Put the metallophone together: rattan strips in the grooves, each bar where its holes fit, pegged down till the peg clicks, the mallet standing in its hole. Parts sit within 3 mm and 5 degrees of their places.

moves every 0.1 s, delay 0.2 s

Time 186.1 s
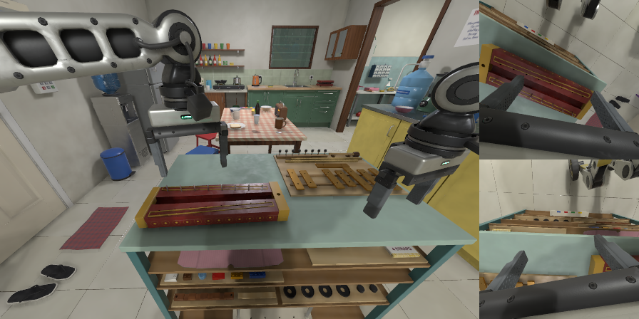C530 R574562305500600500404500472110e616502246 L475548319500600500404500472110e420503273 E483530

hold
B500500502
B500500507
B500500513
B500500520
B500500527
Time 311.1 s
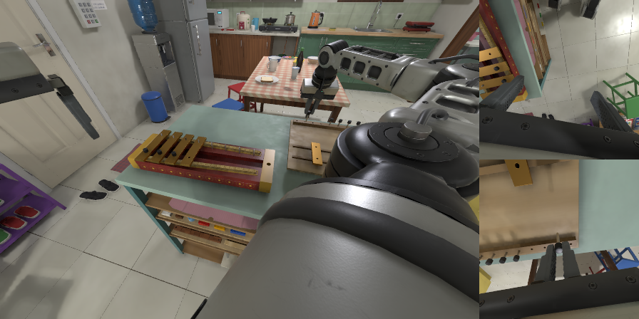C544 R566580395505596526401501517012e591528315 L426542292500600500436500423110e406497224 E449544

R450496475499495500500e495502507
R450496476499494501500e493505510
R450495477499494501500
R450495476499494500500
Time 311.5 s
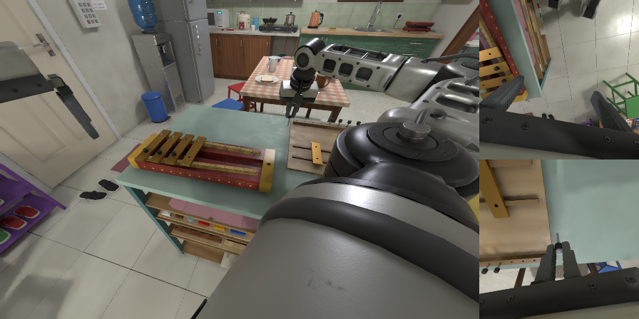C544 R544578384503596527400501508012e591528316 L426541292500600500436500423110e406497224 E449544

R451496476500494500500
R451496476500494500500
R451495476499494501500
R451495476499494501500
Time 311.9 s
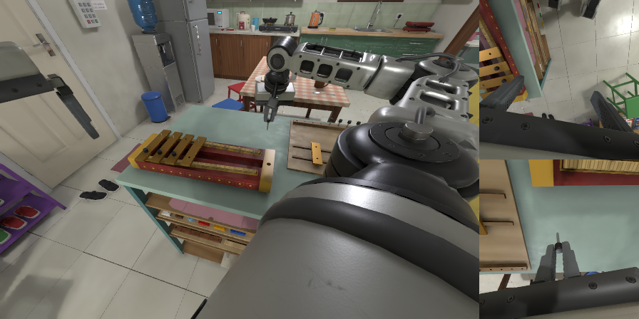C544 R522576374500596527400501499012e585529323 L426541292500600500436500423110e406497224 E449544

R451495476500494500500
R451495476500494500500
R451495476500494500500
R451495476500494500500e458500521
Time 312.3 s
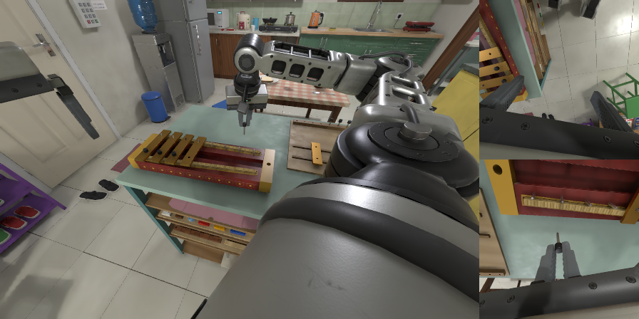C544 R500574363498596526400500490012e573530333 L426542292500600500436500423110e406497224 E449544

R451495476500495500500e455497518 Le500499500
R451495476500495500500
R452496477500494501500
R454502478500494501500
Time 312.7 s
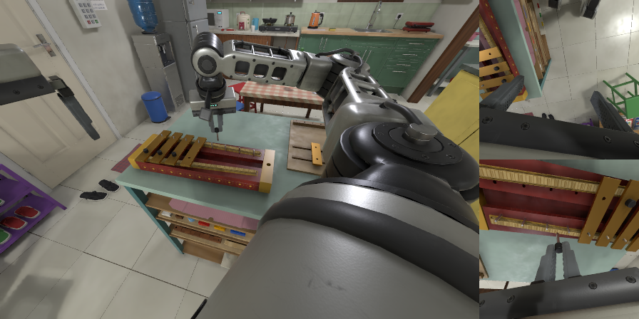C544 R478572353496597526402501482012e554531342 L426542292500600500436500423110e406497224 E449544

R460509480500495500500
R474514487500497500500
R488515494
R497510498500499501500
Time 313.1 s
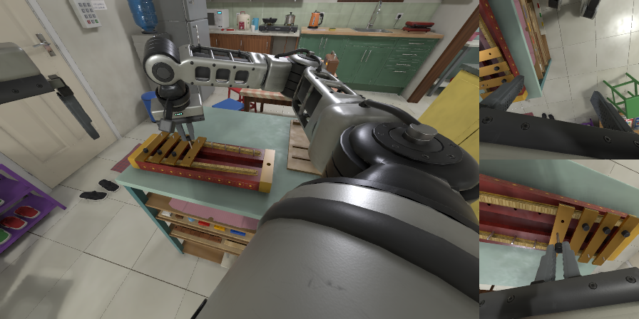C544 R459574343494597525403501474012e533531346 L426542292500600500436500423110e406497224 E449544

hold
R500500501
hold
R500500500
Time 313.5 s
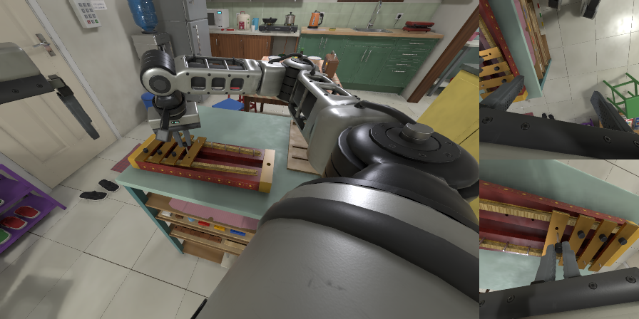C544 R457577343493596525404500473012e531533346 L426542292500600500436500423110e406497224 E449544

R500503498
R501507496
R500510497
R500511499
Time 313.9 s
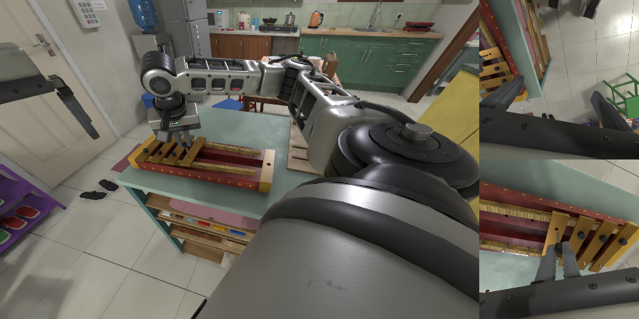C544 R457578342493596525404500473012e531533346 L426542292500600500436500423110e406497224 E449544

R500512500e501502500
R500513500e501500500
R500513500e502504500
R500516500e502505500
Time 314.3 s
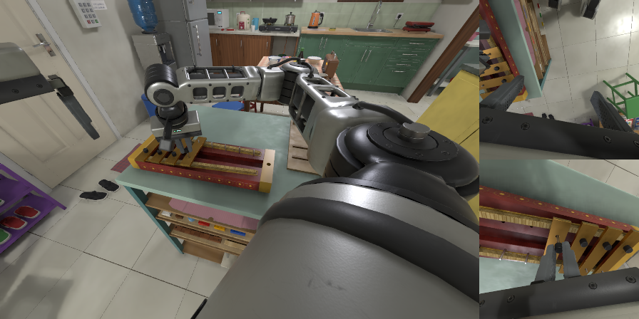C544 R457583342493596526404500473012e531535346 L426542292500600500436500423110e406497224 E449544

R500516499499500500500e502505500
R500517499
R500512500
hold
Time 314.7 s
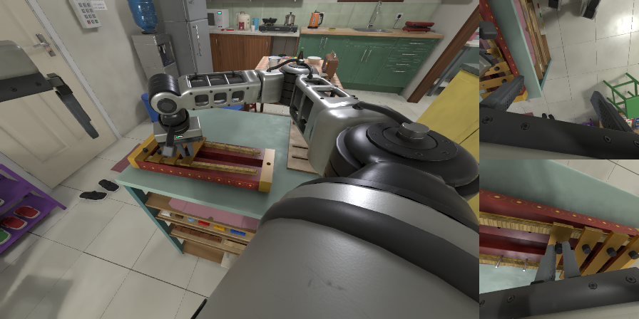C544 R457587342493596526404500473012e531535346 L426541292500600500436500423110e406497224 E449544

hold
R500502500
R500501500499500500511
hold
R500500500
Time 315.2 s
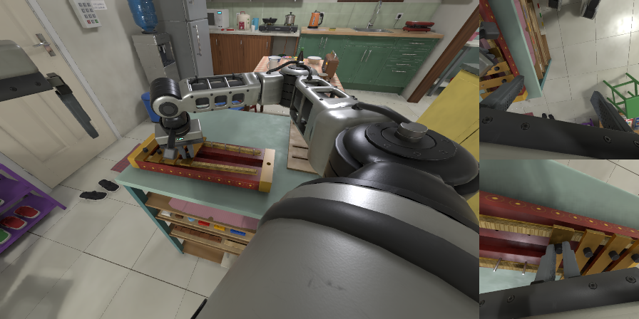C544 R458588342493596526404500473012e531536346 L426541292500600500436500423110e406497224 E449544

hold
R500498500
R500491500
R502483500
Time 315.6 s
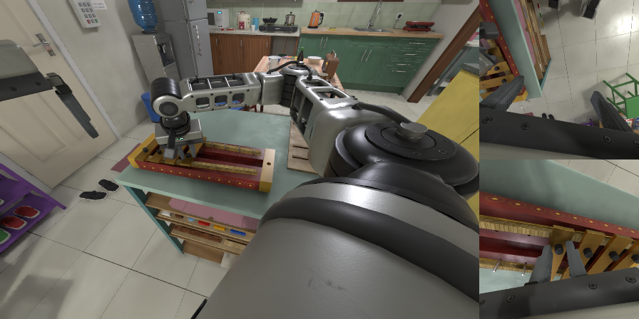C544 R458589342493597525404500473023e531536345 L426541292500600500436500423110e406497224 E449544

R512477503499501500500
R525477507498503499517
R538487510497505499500
R548498513496505499500
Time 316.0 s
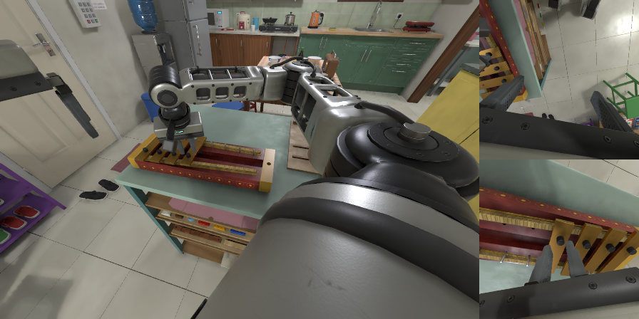C544 R460582342493597525403500474023e534534346 L426541292500600500436500423110e406497224 E449544

R553502514495506499500
R554503512495506499500
R554503511496506498500
R554503510496506499500
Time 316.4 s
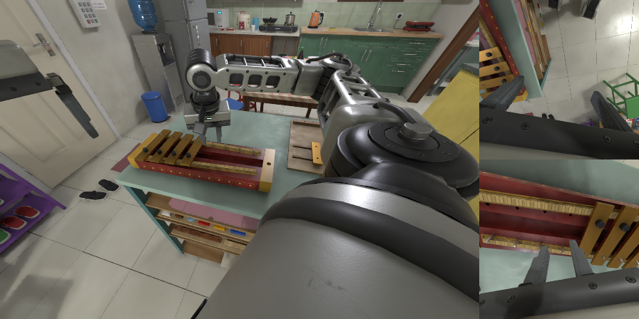C544 R480579347496598519402499482041e554532342 L426541292500600500436500423110e406497224 E449544

R555504509495506499500
R555504508495506499500
R554503507495507499500
R555503506495507499500
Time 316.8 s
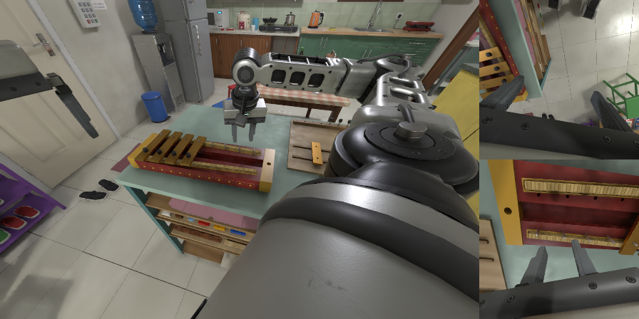C544 R504580352498599513400500491040e576530331 L426541292500600500436500423110e406497224 E449544

R555503505496506500500e529496465
R555503503496506500500e525498465
R555503502495506500500e522498466
R555503501495506499500
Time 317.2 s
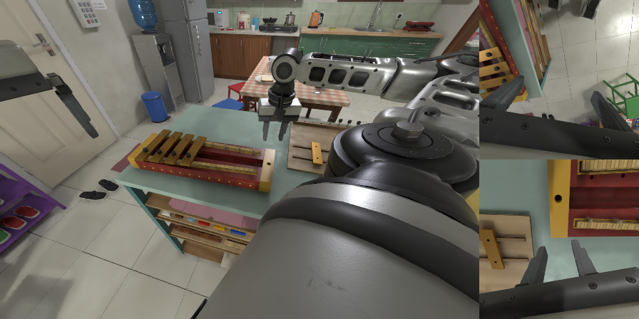C544 R529582354500600506400500501040e591527315 L426541292500600500436500423110e406497224 E449544

R554503500496506500500
R555503499496506500500
R555502498495506500500
R555503496495507500500e507499478
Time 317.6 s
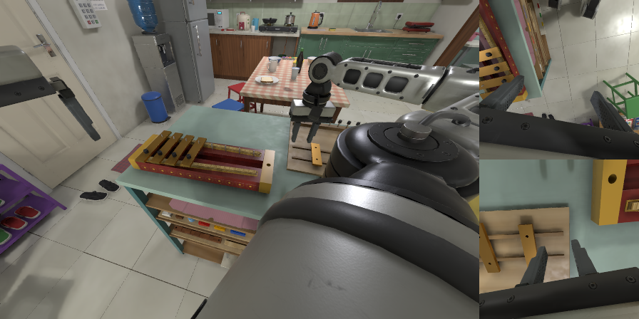C544 R553584355499600499401499510040e600527300 L426542292500600500436500423110e406497224 E449544

R554503495496507500500e506500479
R553504494496506500500e504501485
R551509494496505500500e503502489
R544515495496505500500
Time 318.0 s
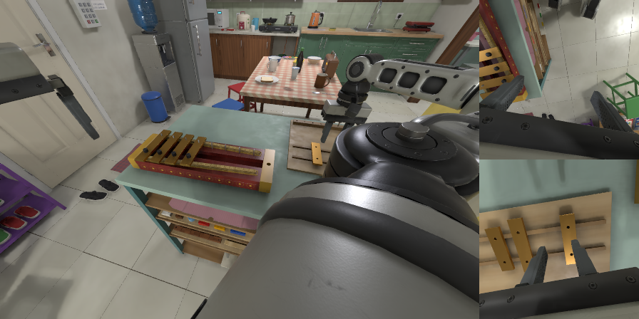C544 R577584353498600492402499520040e603525290 L426541292500600500436500423110e406497224 E449544

R528518497
R513517499499501500500
R504510500
hold
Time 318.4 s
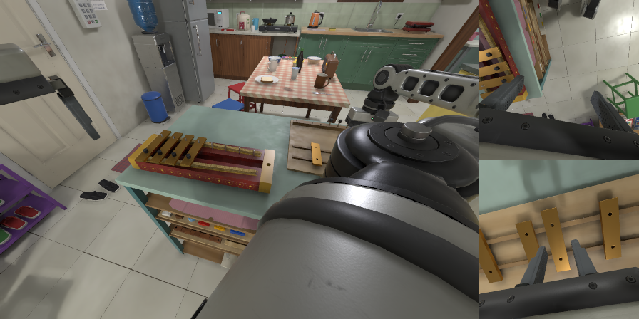C544 R596591351496599487404500527040e604527287 L426542292500600500436500423110e406497224 E449544

hold
R500500500
R500501500
R501505500
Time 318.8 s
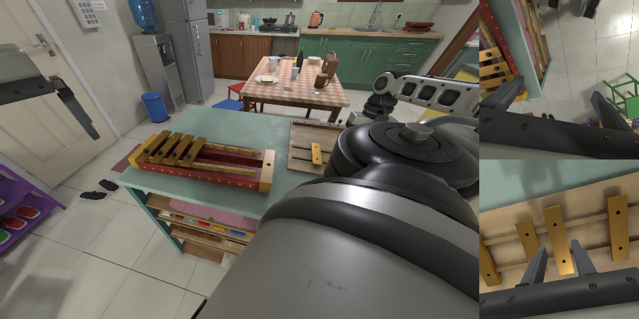C544 R597593351496599486404500527040e604528287 L426542292500600500436500423110e406497224 E449544

R501511501
R500517501
R500521501
R500518500
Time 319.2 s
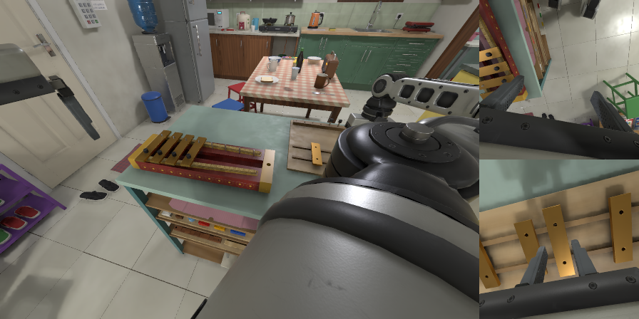C544 R597596351496599486404500527040e604528288 L426542292500600500436500423110e406497224 E449544

R500512500
R500505500
hold
R500500500500500500476
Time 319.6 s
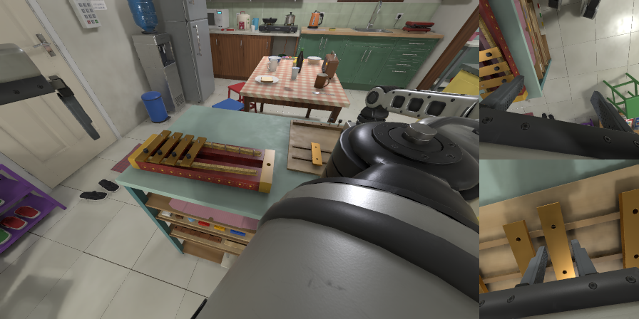C544 R597603351496599486404500527040e604530289 L426542292500600500436500423110e406497224 E449544

hold
hold
hold
hold
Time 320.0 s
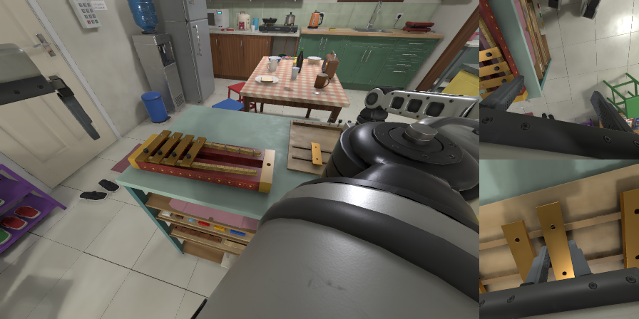C544 R597604351496599486404500527032e604530289 L426542292500600500436500423110e406497224 E449544

hold
R500492500
R497483500
R487477499
R475476499e500496499
R460481499e499498503
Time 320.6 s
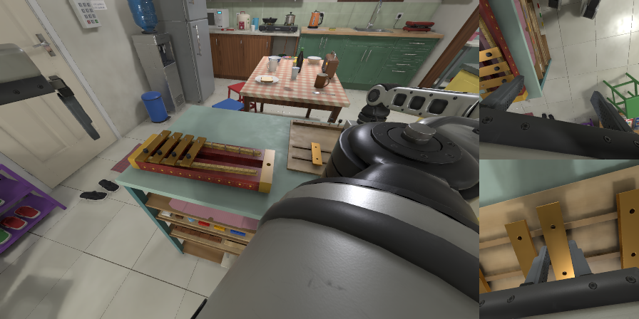C544 R597600351496599486404500527032e604529288 L426542292500600500436500423110e406497224 E449544

R450488499e498499508
R446491498500499500500
R446492498
R446492499
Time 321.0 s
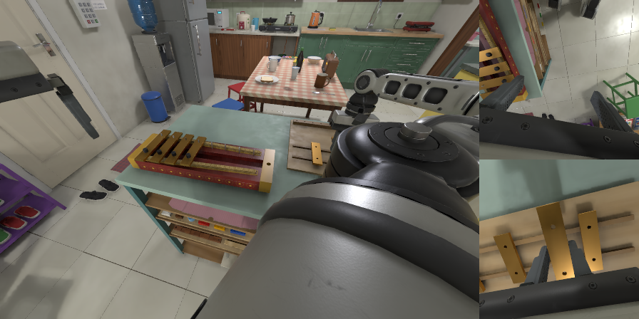C544 R580592351497599487404501527032e603527290 L426541292500600500436500423110e406497224 E449544

R446492499
R445491498500499501500e489505527
R446491498e485506531
R446491499e481504534
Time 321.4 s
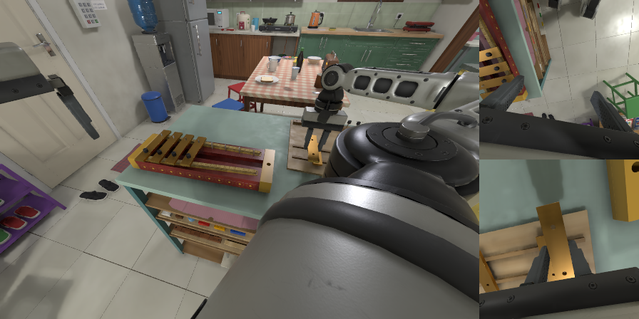C544 R556589350497599487403501526032e600527299 L426542292500600500436500423110e406497224 E449544

R446492499e477503536
R446492498500499500500e474504536
R446491498e470504536
R446491499
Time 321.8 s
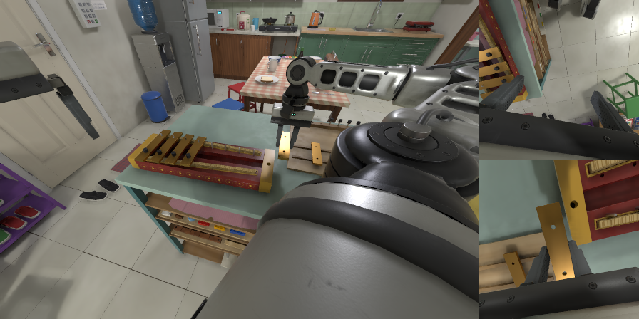C544 R532585349497599486403500525032e592529314 L426542292500600500436500423110e406497224 E449544

R446491499
R446491498500499501500
R446491498
R446492499
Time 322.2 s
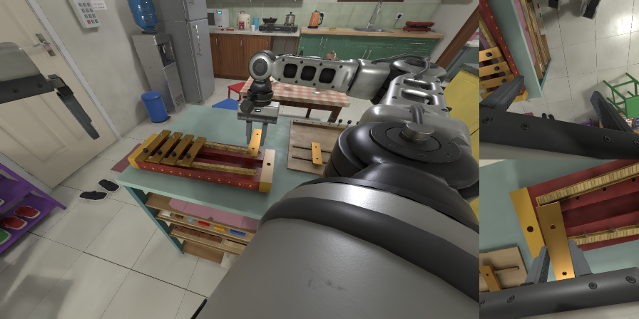C544 R508582349497599486403501525032e577530330 L426542292500600500436500423110e406497224 E449544

R447494499500499500500
R452502499
R460511499
R476517499
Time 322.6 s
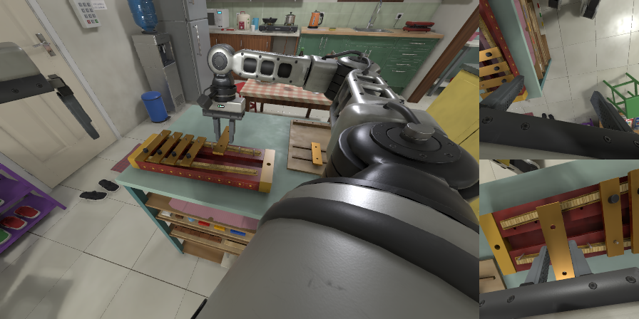C544 R484579348497599486403501523032e556532341 L426542292500600500436500423110e406497224 E449544

R491517500
R499510500
R500502500
hold
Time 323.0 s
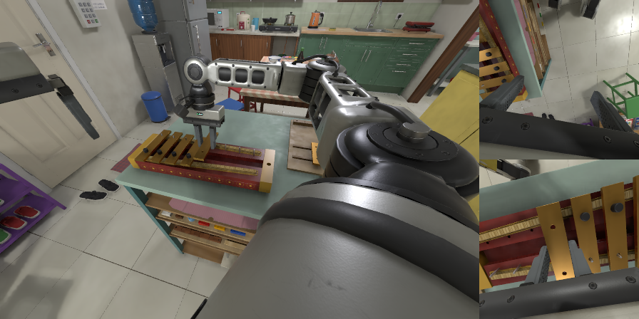C544 R472585348498599486403501523032e545534344 L426542292500600500436500423110e406497224 E449544

hold
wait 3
R501499500
hold
hold
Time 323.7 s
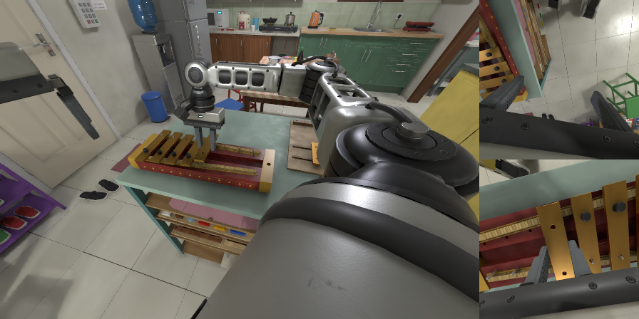C544 R472586348497599486403501523032e545534344 L426542292500600500436500423110e406497224 E449544

hold
R500503499
R500507499
R500510500e501499500
R500511501
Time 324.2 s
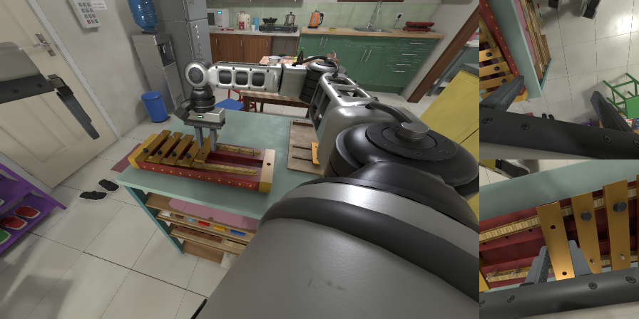C544 R472587348497599486403500523032e545534344 L426542292500600500436500423110e406497224 E449544

R500510500
R500507500500500500510
R500503500500500500507
hold
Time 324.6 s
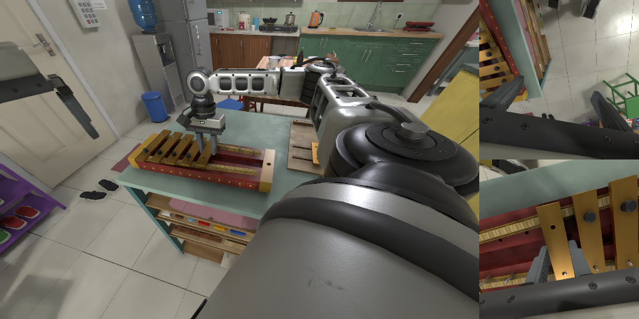C544 R472592348497599486403500523032e545535344 L426542292500600500436500423110e406497224 E449544

hold
hold
hold
R500492500
R502483501
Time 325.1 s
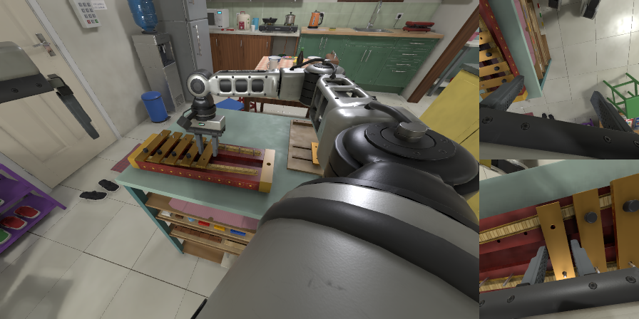C544 R472592348497599486403500523039e545535344 L426542292500600500436500423110e406497224 E449544

R511479505501500500500
R522480509502501500486
R535487516503503500500
R545495520504503499500
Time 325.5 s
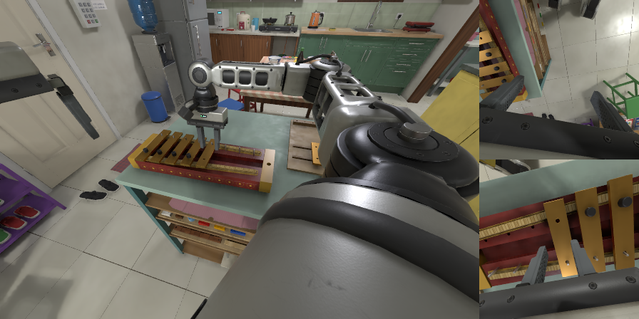C544 R476585350497599487403500523039e547533344 L426542292500600500436500423110e406497224 E449544

R549499522504503498500
R550500523504503498500
R550500523504503498500
R550499523504503498500
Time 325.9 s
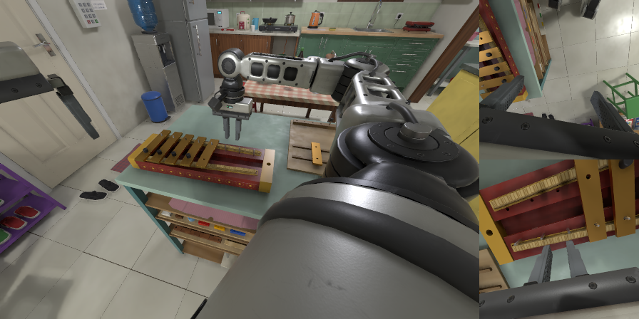C544 R495583358498600493404500528025e562532339 L426542292500600500436500423110e406497224 E449544

R550499523505504499500
R550499523505504499500
R550499523504503498500
R550499523504503498500e520500483
